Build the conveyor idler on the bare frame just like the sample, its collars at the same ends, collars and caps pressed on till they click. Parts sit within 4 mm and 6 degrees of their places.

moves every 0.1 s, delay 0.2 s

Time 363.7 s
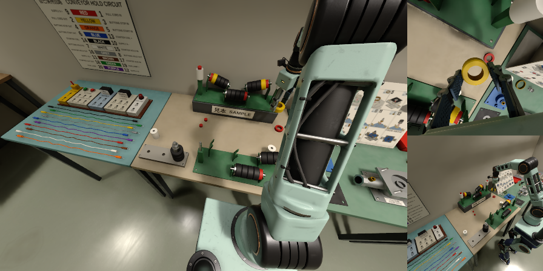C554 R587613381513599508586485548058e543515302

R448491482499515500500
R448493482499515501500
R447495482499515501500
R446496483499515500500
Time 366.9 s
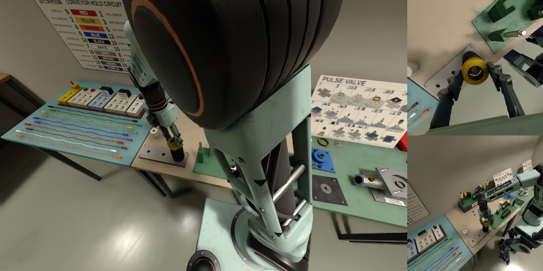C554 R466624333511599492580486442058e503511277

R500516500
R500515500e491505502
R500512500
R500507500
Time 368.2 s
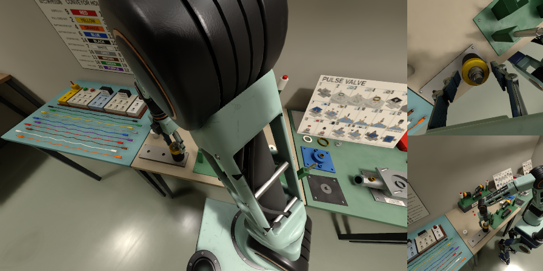C554 R466633333511599492580486442074e498513279

R502486506
R510486518
R519490529
R531494535
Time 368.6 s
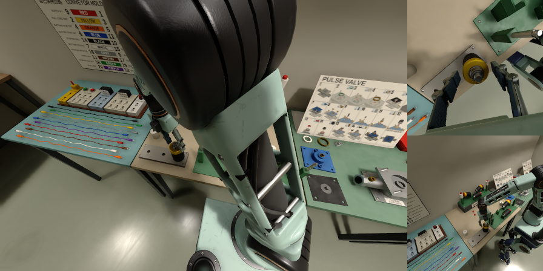C554 R467630335511599492580486442074e499513278

R540496535
R545499531500498501500
R548502527500495501500
R549503523500492501500
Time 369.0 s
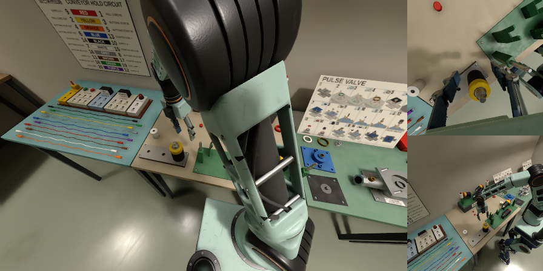C554 R479627349511599492580486442074e502514285

R550504521500490502500
R552505520500490502500
R552506519499490502500
R552507517499490502500
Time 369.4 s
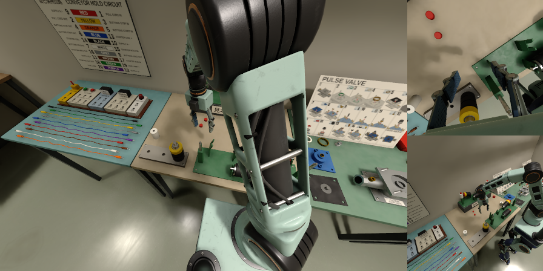C554 R500628360509599492587488451074e510514291

R552508517500490502500
R553508516500490502500
R552508514499490501488e516508518
R553509513499490501500
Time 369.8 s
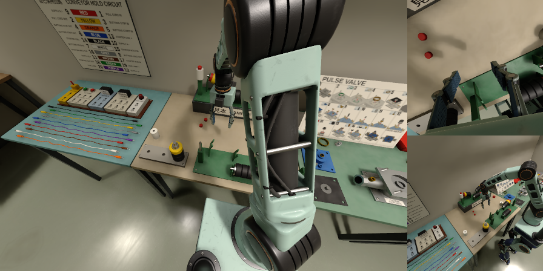C554 R523631368507599492593491465074e518515298

R553510513499490501500
R554510512499490502500
R553510512499490502500
R552510511499490501500
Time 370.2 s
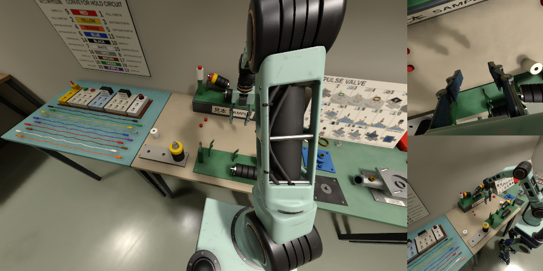C554 R547635374505599491598493480062e527519307

R552510511499490501500
R553511510499490501500
R554512509499491502500
R552512509499491502500
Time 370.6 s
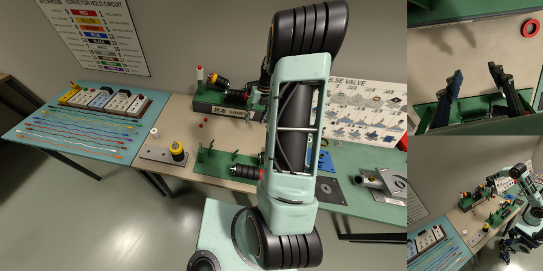C554 R570639379504599490600496495062e540526316

R553512509499490501500
R552513509499490500500
R551514508499491501500
R542513506499493501500
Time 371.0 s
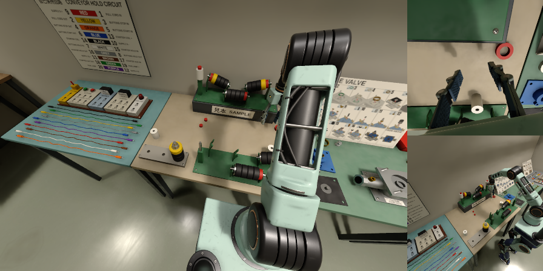C554 R593645384502599488599499510062e554536323

R530511503500496500500
R513506502
R505502501500499499500
hold
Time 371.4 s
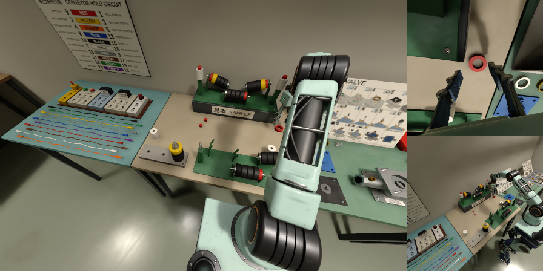C554 R611650386502599486598501521062e566548327

hold
R499511499e496503503
R499522498
R499523498
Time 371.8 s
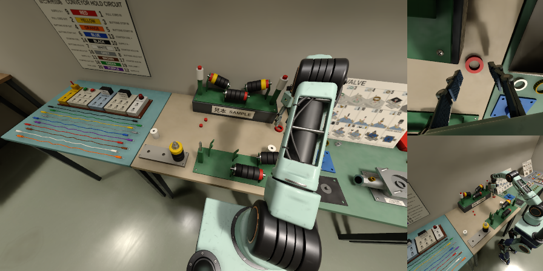C554 R613651387503599486598500522062e567549328

R501517498
R501509498
hold
hold
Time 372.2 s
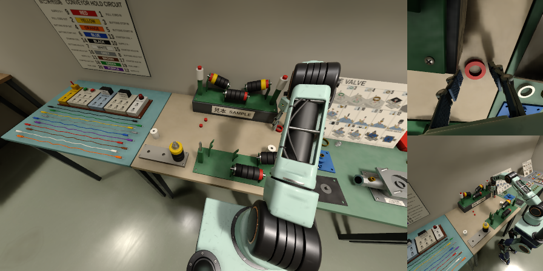C554 R612660386503599486598500521062e567552330

R500500500500500500460
R500500500500500500460
R500500500500500500460
R500500500500500500460
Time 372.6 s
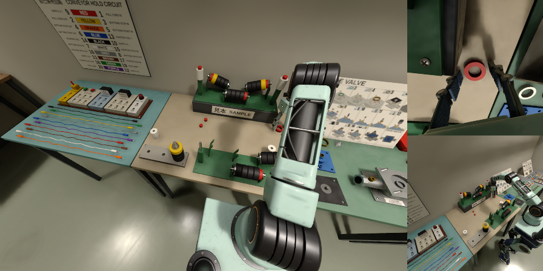C554 R613660386503599486598500521061e567552330

R500500500500500500460
R500500500500500500490
R500499500500500500490
R499492498500500500490
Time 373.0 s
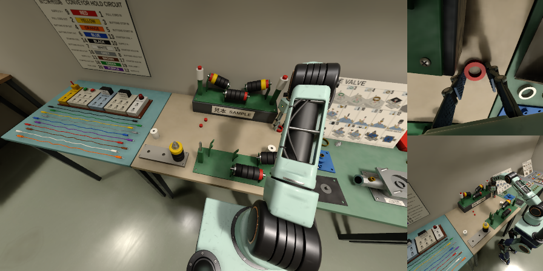C554 R613660386503599486598500521046e567552330

R497483494
R489474486500502500500
R479469479500503500500
R469469477500504500500
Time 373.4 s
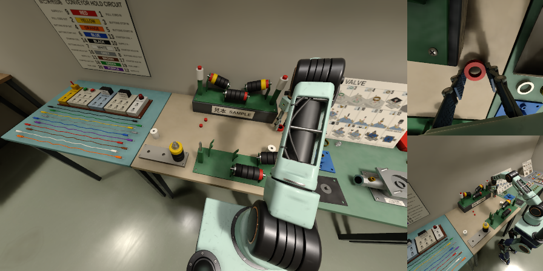C554 R611655384503599486598500521045e566549328

R462471477499504500500
R457475479499504501500
R454478481499504501500
R453481482499504501500
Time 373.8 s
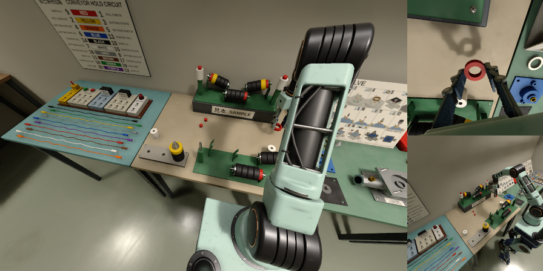C554 R597642374503599487599499516045e556531319

R452483483499504500500
R450484484499505500500
R450486485499505501500
R450488486499504501500
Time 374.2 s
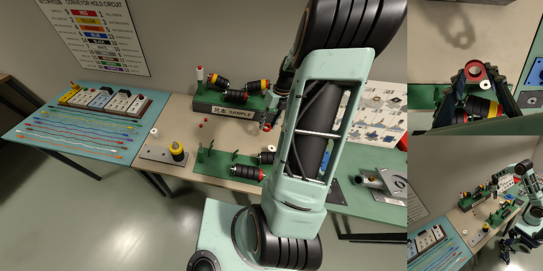C554 R576634365502599487600499509045e545519308

R449488487499504501500
R448488487499504501500
R448489488500504501500e482491480
R448490488500504500500
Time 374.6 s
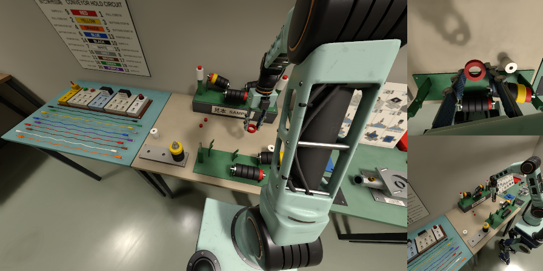C554 R554628359501599486600500503045e537512298

R449491488499504500500
R448492489499504501500
R447492490500504501500
R447492489500504500500
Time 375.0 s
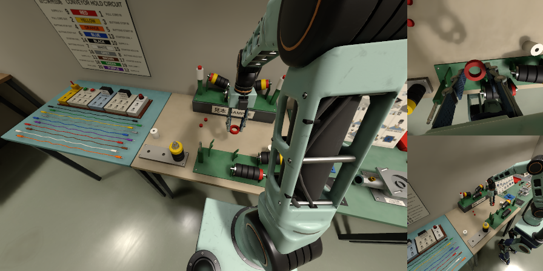C554 R532624353500599486600499496045e530508289

R447492489500504500500
R449493490500504501500
R448494491500504501500
R448495491500504501500
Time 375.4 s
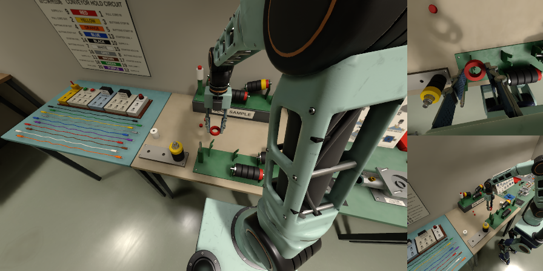C554 R508620348500599486600499490045e525506284

R448495491500504501500
R448495491500504501500
R449495492500504501500
R458497494500503500500
